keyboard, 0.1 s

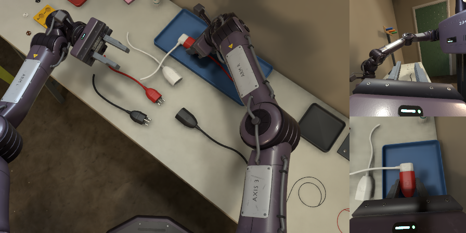R 65 954 578, -40 87 28, 61 2 79, 41. L -137 754 425, 81 -19 -56, -51 26 -82, 36. Camera 977, 0 94 33, 100 0 0

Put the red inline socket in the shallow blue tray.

R> z19
